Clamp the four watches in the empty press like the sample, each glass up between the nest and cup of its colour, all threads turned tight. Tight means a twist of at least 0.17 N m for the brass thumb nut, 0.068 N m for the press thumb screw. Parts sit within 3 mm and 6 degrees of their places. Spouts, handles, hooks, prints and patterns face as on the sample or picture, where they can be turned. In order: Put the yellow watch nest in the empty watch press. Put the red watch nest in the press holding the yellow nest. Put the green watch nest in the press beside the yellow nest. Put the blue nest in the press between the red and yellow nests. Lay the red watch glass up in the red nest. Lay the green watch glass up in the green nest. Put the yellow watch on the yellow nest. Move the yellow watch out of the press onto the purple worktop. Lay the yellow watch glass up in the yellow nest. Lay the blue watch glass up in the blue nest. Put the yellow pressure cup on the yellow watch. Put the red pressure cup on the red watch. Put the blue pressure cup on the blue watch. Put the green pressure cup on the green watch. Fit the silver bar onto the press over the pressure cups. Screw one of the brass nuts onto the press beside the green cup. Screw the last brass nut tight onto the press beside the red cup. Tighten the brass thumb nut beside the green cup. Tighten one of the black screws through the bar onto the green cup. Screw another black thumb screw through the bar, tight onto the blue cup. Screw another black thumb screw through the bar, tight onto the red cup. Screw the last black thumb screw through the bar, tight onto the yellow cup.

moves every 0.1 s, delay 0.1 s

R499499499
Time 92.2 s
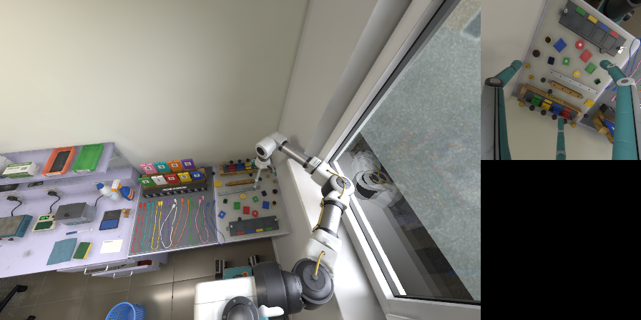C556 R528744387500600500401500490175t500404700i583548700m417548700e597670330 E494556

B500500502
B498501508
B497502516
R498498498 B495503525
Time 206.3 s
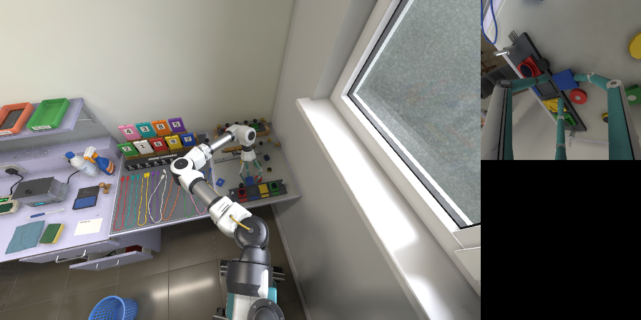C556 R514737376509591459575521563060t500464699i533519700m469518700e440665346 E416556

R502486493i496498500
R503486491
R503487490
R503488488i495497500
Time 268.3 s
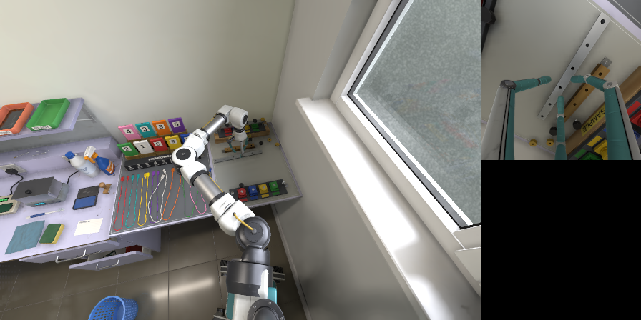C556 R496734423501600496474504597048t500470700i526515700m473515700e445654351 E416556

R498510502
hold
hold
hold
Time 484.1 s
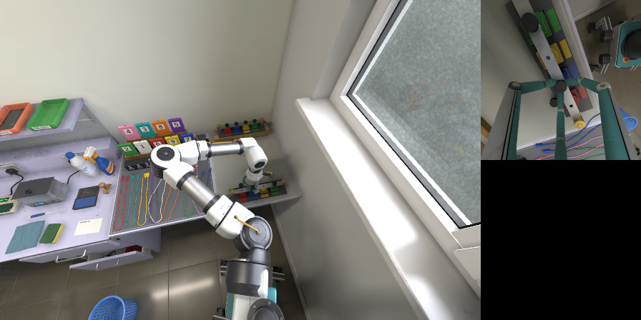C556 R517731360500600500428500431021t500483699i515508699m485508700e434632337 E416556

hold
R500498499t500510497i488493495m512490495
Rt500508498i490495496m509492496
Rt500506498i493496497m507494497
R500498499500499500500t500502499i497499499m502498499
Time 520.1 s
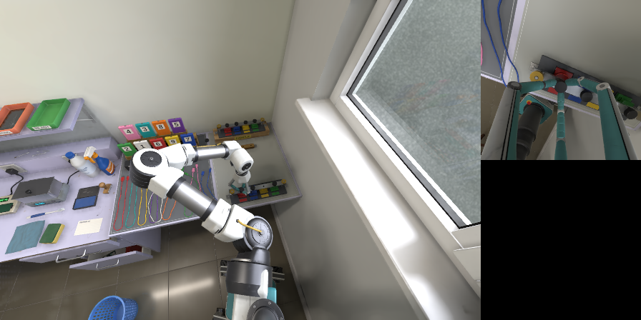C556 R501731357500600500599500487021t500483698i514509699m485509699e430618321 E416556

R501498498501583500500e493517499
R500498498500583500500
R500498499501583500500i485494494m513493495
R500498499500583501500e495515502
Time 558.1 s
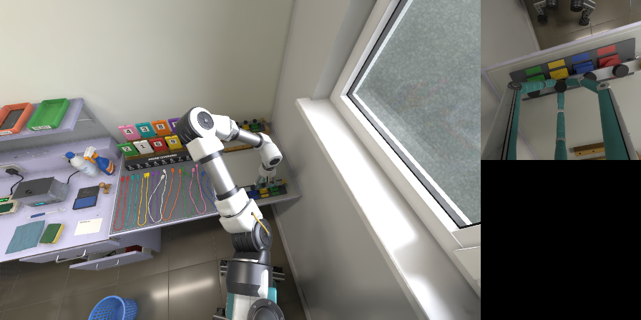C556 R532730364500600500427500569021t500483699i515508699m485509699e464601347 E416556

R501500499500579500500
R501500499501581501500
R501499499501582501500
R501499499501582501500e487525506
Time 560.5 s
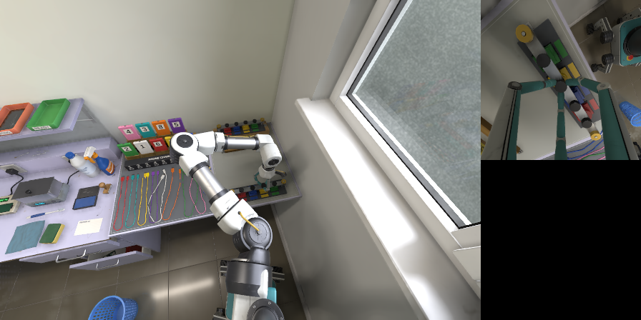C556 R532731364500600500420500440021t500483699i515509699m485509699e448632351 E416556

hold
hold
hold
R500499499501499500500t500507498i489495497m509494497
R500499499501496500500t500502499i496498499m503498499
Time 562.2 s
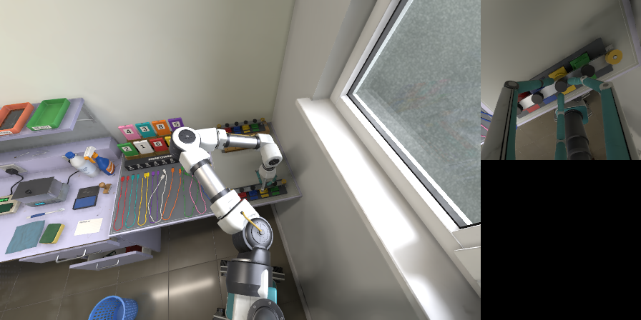C556 R532730364500600500581500441033t500477699i520512699m480511699e451623351 E416556

R501499499500419500500
R501499499500419500500e507484499
R501498499500419500500
R501498498500419500500
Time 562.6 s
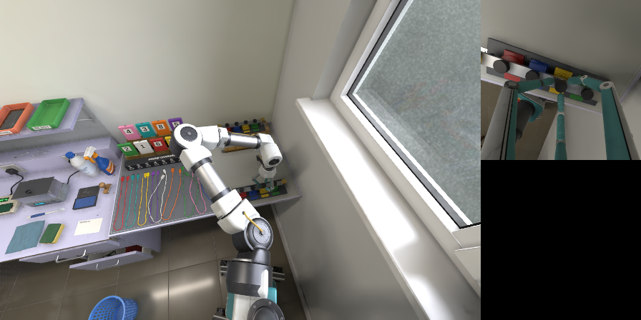C556 R532730364500600500597500524034t500477699i520512699m480512699e453619350 E416556

R501499499500419500500
R500499499500420500500e512480498
R501499499500419500500
R501499499500419500500
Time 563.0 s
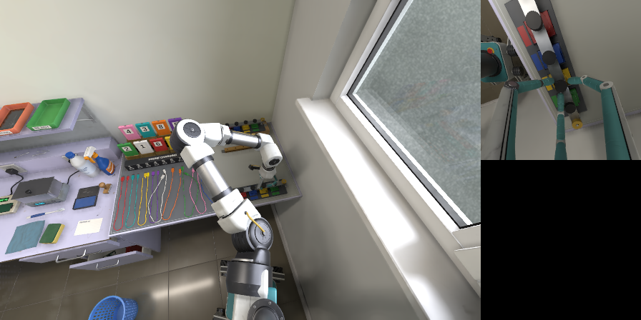C556 R532730364500600500545500589034t500477699i521512699m480512699e457612349 E416556

R501499499500419500500
R501499499500419500500
R501499499500419500500e518477497
R501499498500419500500
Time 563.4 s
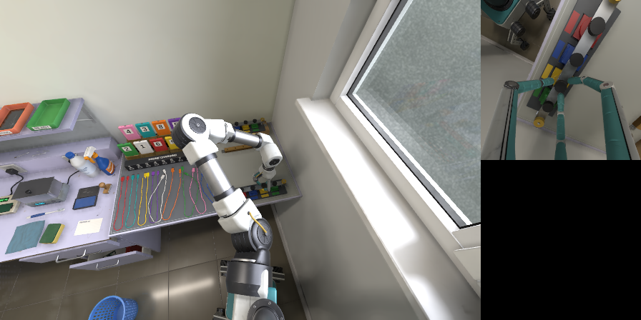C556 R532730364500600500460500592034t500477699i521512699m480512699e461605348 E416556

R501499499500419500500
R501499499500421500500t500502500i497499500m502499500
R501499499500431500500t500504500i496498500m504498500e523478496
R500499499500445500500i496498500m504498500
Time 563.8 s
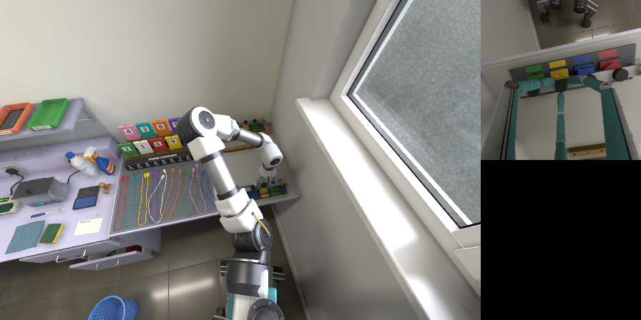C556 R532730364500600500405500531030t500479699i518511699m481511699e469597346 E416556

R500499498500466500500t500504500i496497500m504498500
R500499499501485500500t500504500i496497500m504498500
R501499499500506499500t500499500i496497500m504498500
R501499499500525500500t500502500i496498499m504498499
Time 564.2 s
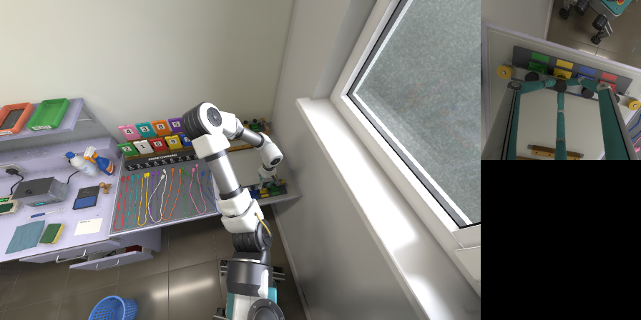C556 R532730364500600500400500505024t500481699i516509700m484509700e472594345 E416556

R501499499500545500500t500506498i491495497m509495497
R501499499500562500500t500512496i486493494m513492494e479525509
R501499499500573500500i486493494
R501499499501578500500t500510497m513491495
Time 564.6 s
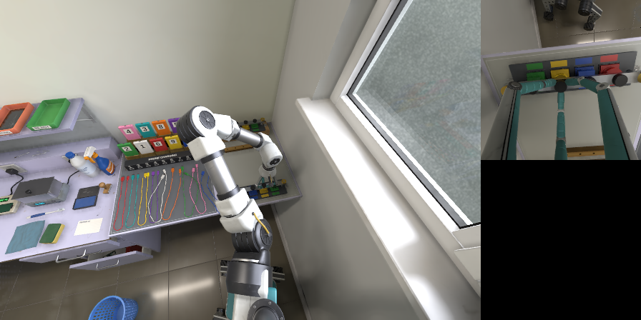C556 R532731364500600500418500558021t500483699i515508699m485509699e465600347 E416556

R501499499501580500500
R501498499501581500500e482527506
R501498499500581501500
R501498499500581501500
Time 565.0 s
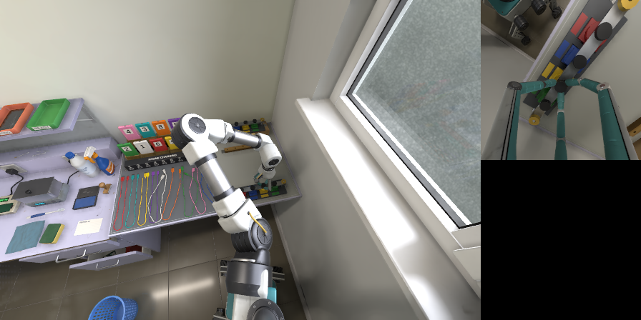C556 R532731364500600500491500600021t500483699i514509699m485509699e459608348 E416556

R501498499500581501500
R501498498501581500500
R501499498501581500500e491522504
R501499498501581500500
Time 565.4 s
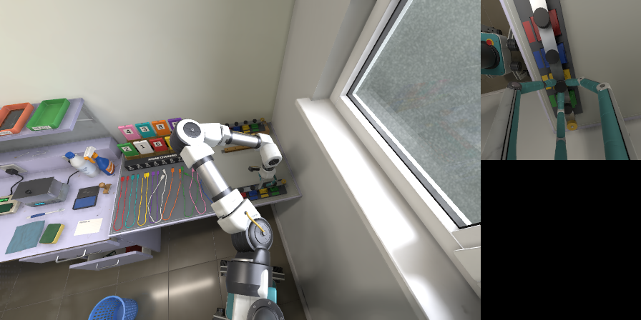C556 R532731364500600500570500571021t500483699i515509699m485509699e454616349 E416556

R501498498500581501500
R501498499500581501500
R501498499500580501500e495517504
R500498499500580500500
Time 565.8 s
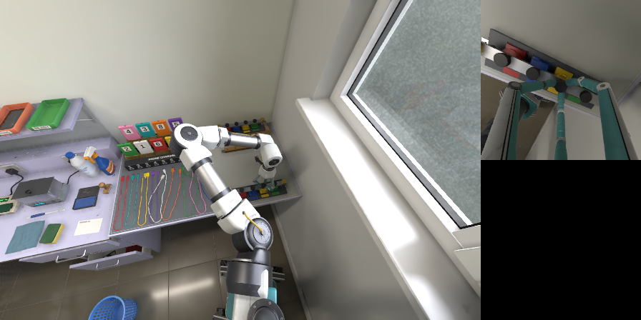C556 R532731364500600500600500492021t500483699i515509699m485509699e452621350 E416556

R500499498500581500500
R500499498500581500500
R500498498501581500500e495515501
R501498499501581500500
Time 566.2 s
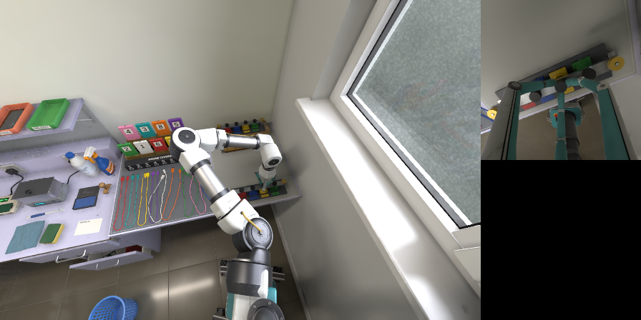C556 R532731363500600500558500419021t500483699i515508699m486509699e450626351 E416556

R501498499501581500500t500509497i485493495m511490495
R501498499500581500500
R501499499500581501500e498512503
R501498499500579501500
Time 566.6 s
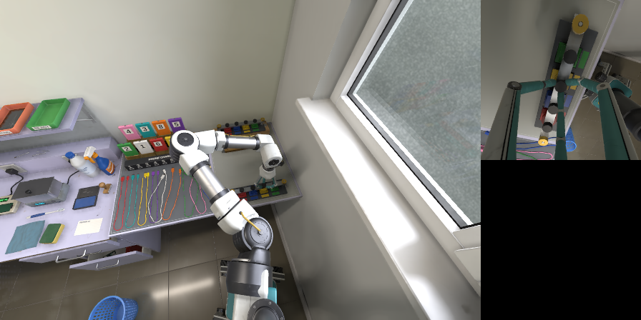C556 R532731363500600500476500403021t500483699i514509699m485508699e448630351 E416556

R500498499500569501500
R500498499500555500500
R500498499500536500500
hold
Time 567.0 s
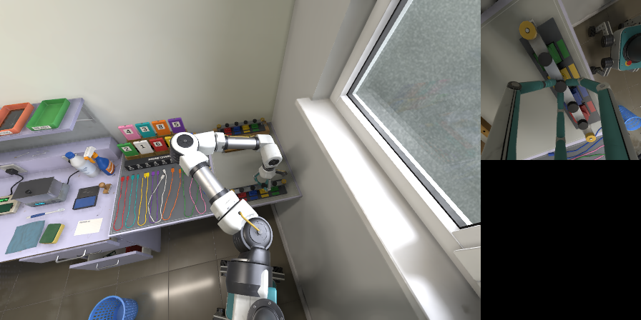C556 R532731363500600500422500438021t500482699i514508699m485508699e448632351 E416556

hold
hold
hold
hold
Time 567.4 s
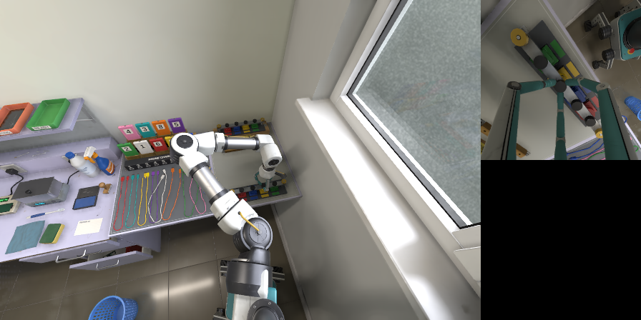C556 R532731363500600500418500443021t500482699i514508699m485508699e447633351 E416556

R501498499500499500500t500508498i490494497m509494497
R501498499500496500500t500503499i497498499m503498499
R501498499500487500500t500499500i501500500m499500500
R501498499500475500500t500499500i501501500m499501500
R501498499501456500500t500498500i501501500m499501500e503493500
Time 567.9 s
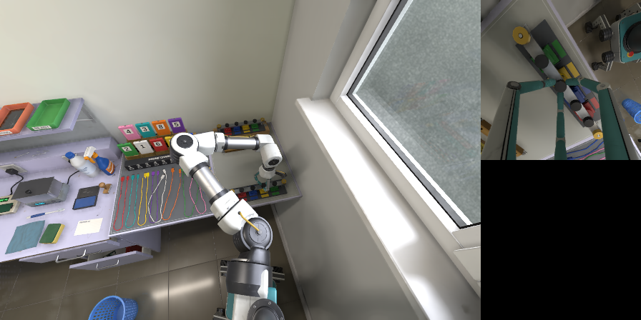C556 R532731364500600500424500435025t500481699i516509700m483508699e448632351 E416556

R501499499501439500500t500498500i502501500m498501500
R501499499500428500500t500497500m498501500
R501499499500422499500t500499500
R501499499500420500500t500499500i503501500m498502500e503488500
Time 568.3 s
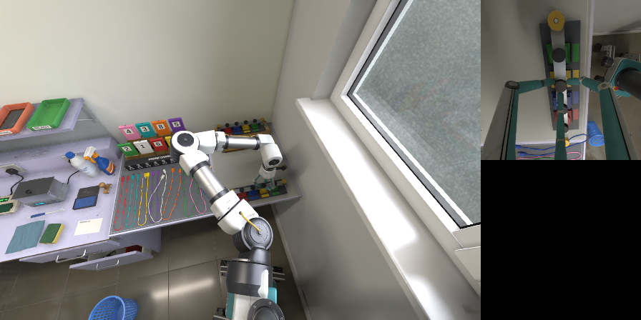C556 R532731364500600500484500401030t500478699i518510700m481510700e449629351 E416556

R500499499500419500500
R501499498500419500500t500499501i502501500
R501499499500419500500
R501499499500419500500e506487500
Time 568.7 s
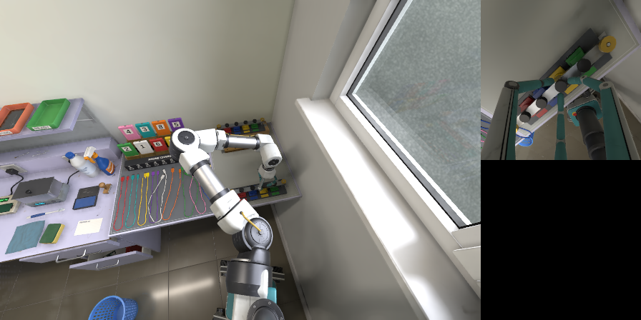C556 R532731364500600500565500424033t500477700i520511700m480511700e450626351 E416556

R501499499500419500500
R501499499500419500500
R501499499500419500500
R501499499500419500500e507483499
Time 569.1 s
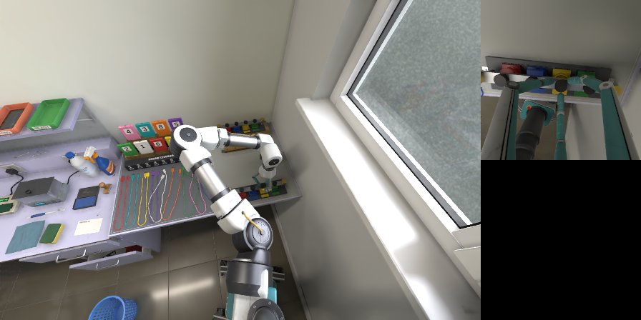C556 R532731364500600500600500501034t500477700i520511700m480511700e452621350 E416556

R501499498500419500500
R501499498500419500500
R501499499500419500500
R500499499500419500500
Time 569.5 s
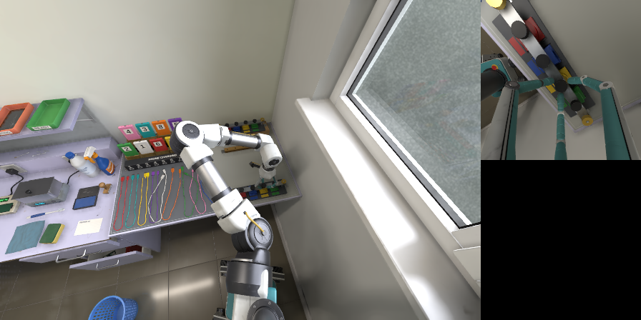C556 R532731364500600500564500577034t500477700i520511700m480511700e455615350 E416556

R501498499500419500500e513480498
R501498499500419500500
R501499499500420500500
R501499499500420500500
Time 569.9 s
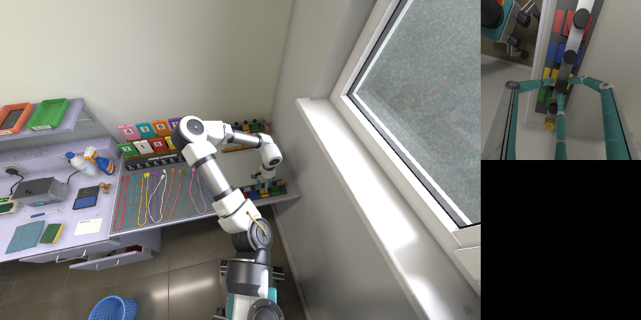C556 R532731364500600500483500598034t500477700i520511700m480511700e459608349 E416556

R501499499500419500500e520476497
R501499499500419500500
R501499499500421500500t500504500i497499500m503499500
R501499499501431500500t500506500i495498500m505498500
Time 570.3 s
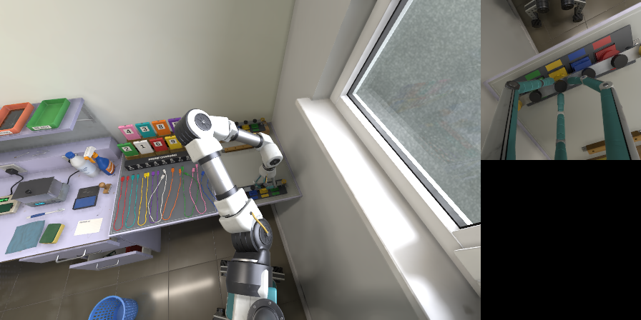C556 R532731364500600500414500551032t500478700i520511700m480511700e466600347 E416556

R501499499501445499500t500506500
R501499498500465499500t500506500i495497500m504497500
R500499499500485499500t500501500i495497500m500499500
R500499499500506500500t500504499i497498499m503498499
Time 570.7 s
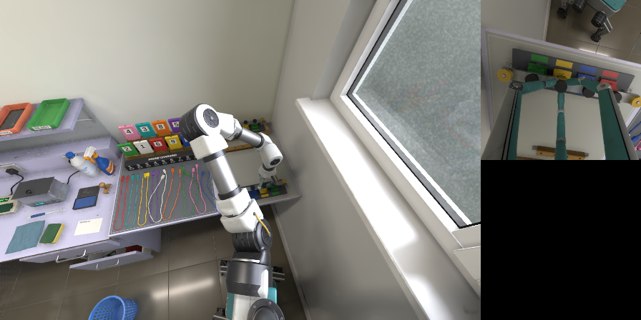C556 R532731364500600500400500506024t500482701i515509700m483509700e470595346 E416556

R500499499500525500500t500508497i493495497m509495497
R501499499500545500500t500511496i491495496m512494496e486518507
R501499499500562500500i490495496m510494496
R501499499501573501500t500509497m510493496
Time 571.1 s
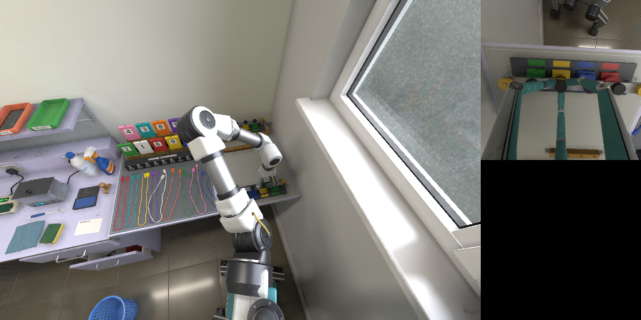C556 R532731364500600500409501542022t500483700i515508700m485510699e466600347 E416556

R501499499501578501500i490495496
R501499499501580501500t500510497i488494496m511492496
R501499499500580500500t500512496i487493495m513491495e483527506
R501498499500581500500i486493495m513490495
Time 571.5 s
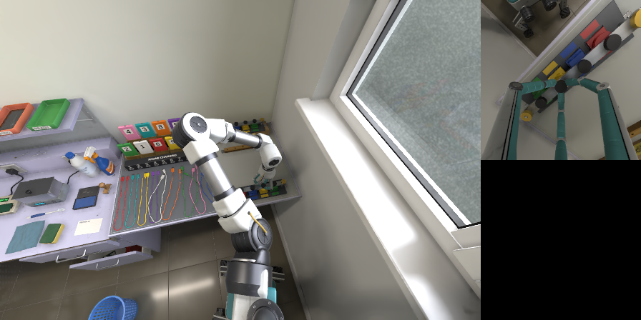C556 R532731364500600500471500596021t500484699i515508699m485510699e459608349 E416556

R501498499500581500500
R501498499501581501500
R501499499501581501500
R501499499501581501500e491519504
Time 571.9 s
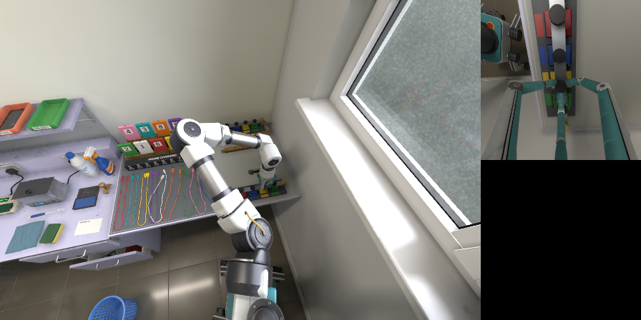C556 R532731364500600500555500584021t500484699i515509699m485510699e455615350 E416556

R501499499500581501500
R501498499500581500500
R501498499500581500500
R501498499500581500500
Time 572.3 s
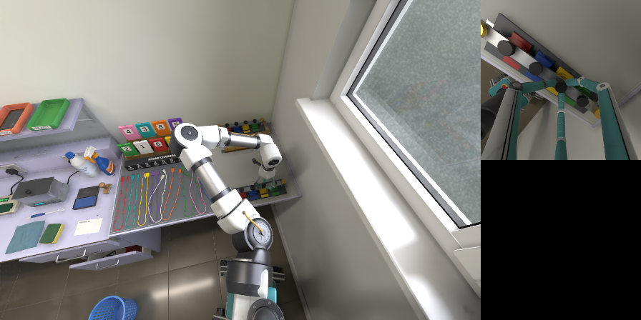C556 R532731364500600500599500512021t500484699i515509699m485510699e452621350 E416556

R501499498501581501500e495515503
R501499498501581501500
R501498498500581501500
R501498498500581500500
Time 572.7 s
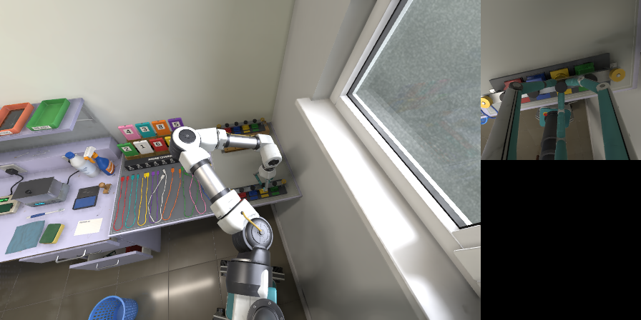C556 R532731364500600500573500432021t500484699i515508699m485510699e450625351 E416556

R501498498500581500500
R501499498500581500500e495511501
R500499498500581501500
R500499498500581501500
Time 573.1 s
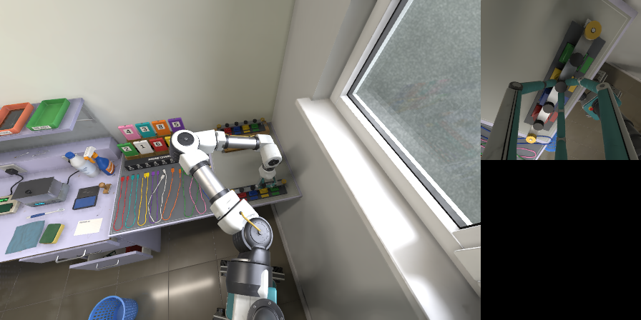C556 R532731364500600500495500400021t500483699i515508699m485509699e449629351 E416556

R500498498500579500500i485494495m512489495
R500498499500569500500
R500498499500555500500
R500498499501535500500
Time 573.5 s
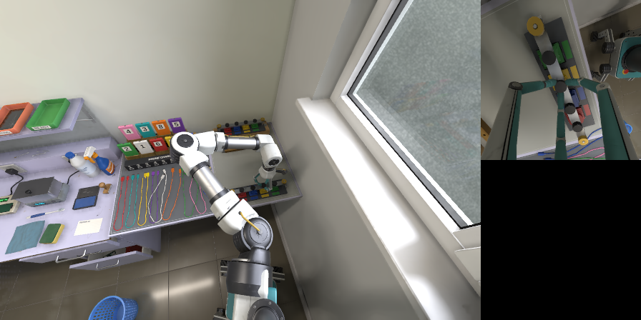C556 R532731363500600500427500432021t500483699i514508699m485509699e448632351 E416556

hold
hold
hold
R500498499500501500500
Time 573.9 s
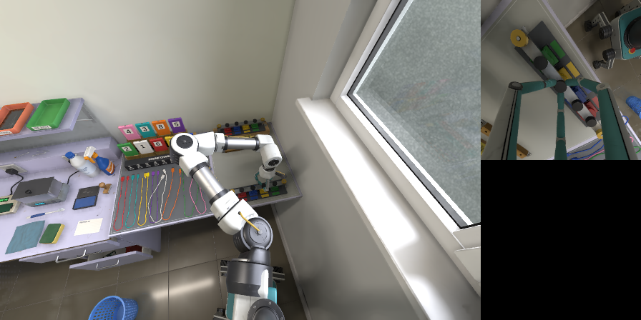C556 R532731363500600500417501445021t500483699i514508699m485509699e447633351 E416556

hold
hold
hold
R500498499500498501500t500509497i490495496m510493496
R500498499500496501500t500503499i496498499m504498499
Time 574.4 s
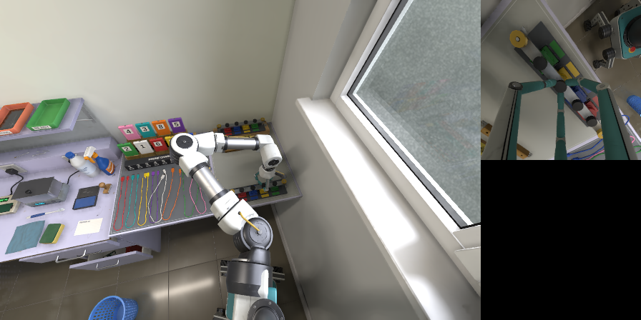C556 R532731363501600500416501445021t500483699i514508699m485508699e447633351 E416556

R500498499500487500500t500499500i501500500m499500500
R501498499500475500500t500499500i501501500m499501500
R501499499500457500500t500499500i501501500m498501500
R501499499500441500500t500498500i502502500m498501500e505492501
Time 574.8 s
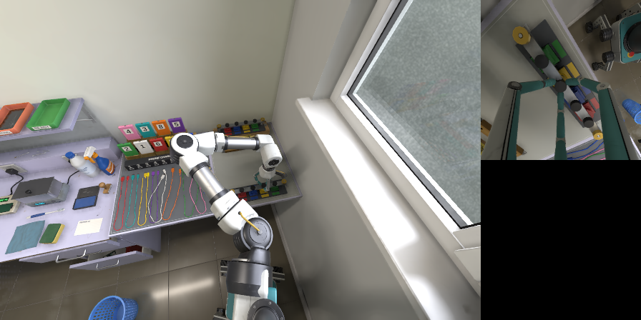C556 R532731363500600500426500433025t500480700i516509700m483509700e448632351 E416556

R501499500500430500500t500496500i504503500m496502500
R501499499500425500500m497502500
R501499499500423500500
R501499499500422500500e504488500
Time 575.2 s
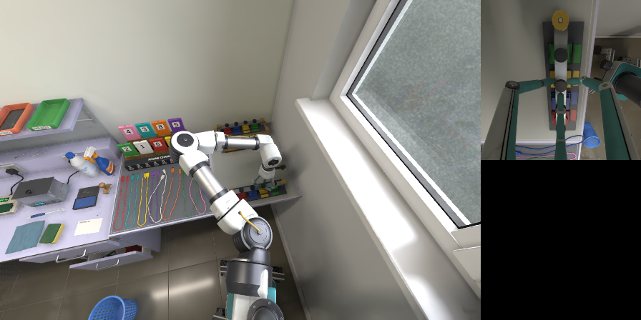C556 R532731364500600500489500401034t500477700i520512700m480511700e448630351 E416556

R501499499500422500500
R501499499500422500500
R501499499500422500500
R501499499501422500500
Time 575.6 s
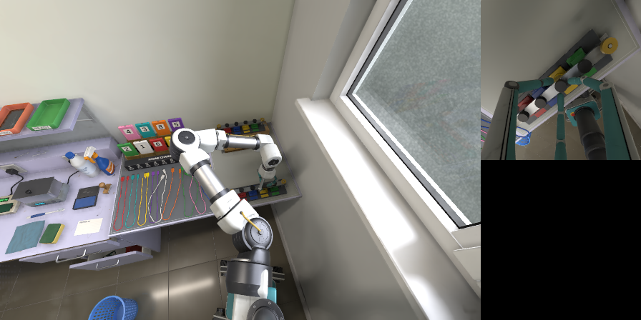C556 R532731364500600500567500426034t500476700i520512700m479512700e450625351 E416556

R501498499500422500500
R501498498500422500500e506485499
R501499499500422500500
R500499499500424500500t500503500i497498500m503499500
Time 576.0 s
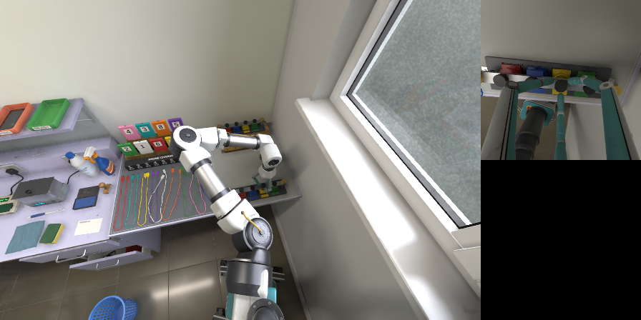C556 R532731364500600500600500500034t500476700i520512700m479512700e452621350 E416556

R501499499500434500500t500506500i496497500m505498500
R501499499500447500500i496497500
R501499498500467500500t500506500i495497500m504497500
R501499499500485500500t500506500i495497500m505497500
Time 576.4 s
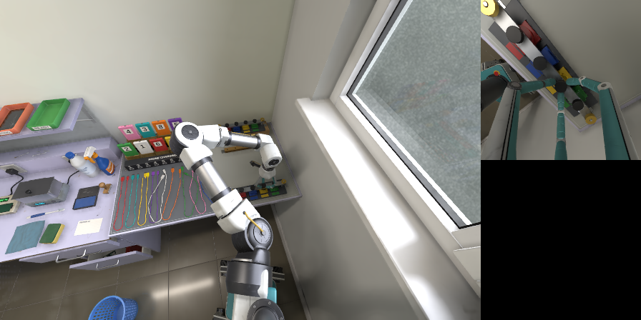C556 R532731364500600500577500564025t500482700i516510700m483510700e454617350 E416556

R501499499500506500500t500502499i497498499m503499499
R501499499500524500500t500506498i492495497m508496497
R501499499500545500500t500510496i487492495m513493495
R501499499500561500500t500512496i485492494m514491495e494512502
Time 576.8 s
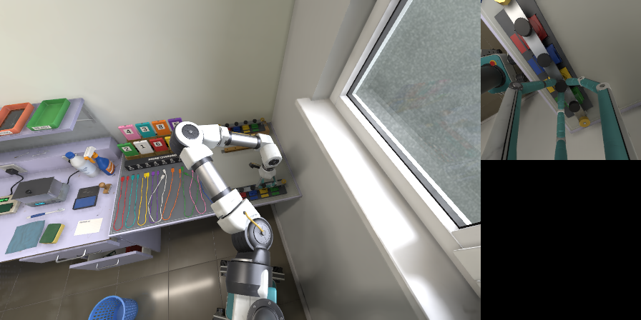C556 R532731364500600500581500559022t500483700i516508700m485509700e453619350 E416556

R501499499501572500500
R501499499501577500500m513492495
R501499499501579500500
R501498499500580501500
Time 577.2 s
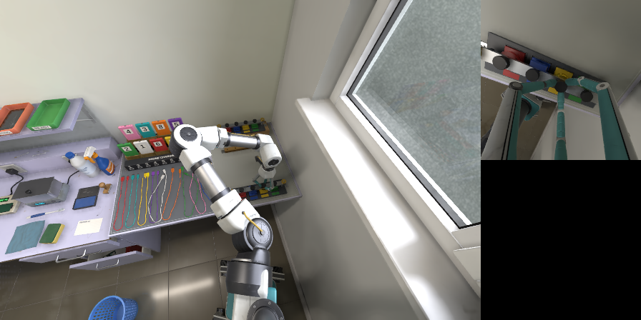C556 R532731364500600500599500488021t500484699i515508699m485509699e451623350 E416556

R501498499500580501500
R501498498500580501500
R501498498500580500500e495512501
R501498498500580500500
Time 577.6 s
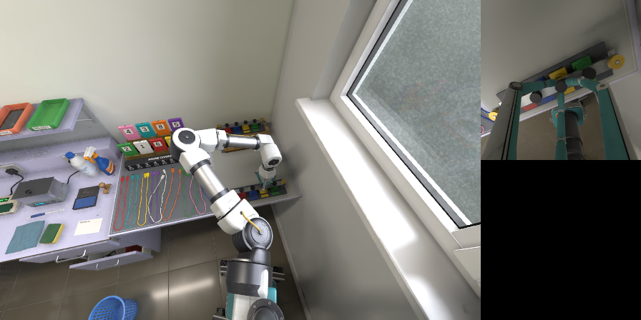C556 R532731364500600500556500417021t500484699i515508699m485509699e449628351 E416556

R501498498500580500500
R501498498500577500500
R501498498500568500500i485494495
R500498498501554500500
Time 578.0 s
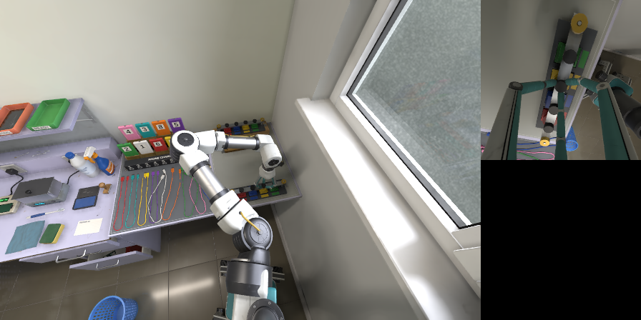C556 R532731364500600500475500403021t500483699i515508699m485509699e448631351 E416556

R500498498501535500500
hold
R500498499500508500500
hold
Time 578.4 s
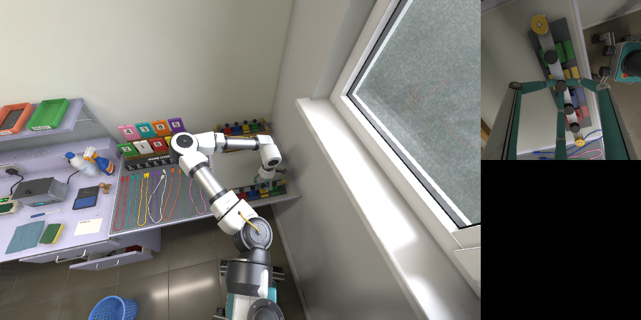C556 R532731363500600501440501420021t500483699i515508699m485509699e447632351 E416556

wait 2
Rt500508497i489495496m510494496
Rt500503499i496498499m503498499
Rt500499500i501500500m499500500
Rt500499500i501501500m499501500
Rt500499500i501501500m498501500
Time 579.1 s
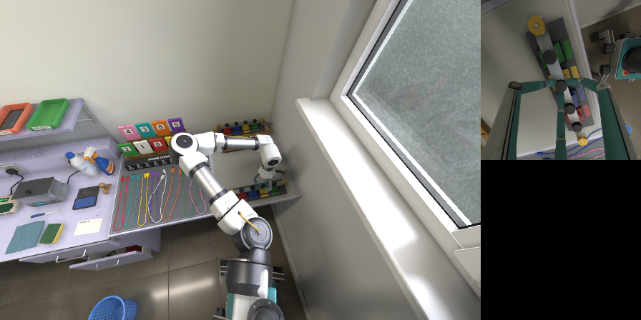C556 R532731364500600500439500421025t500481700i517509700m484509700e447632351 E416556

Rt500498500i501502500m498501500
Rt500496500i503503500m496502500
Rt500496500m497502500
hold
hold
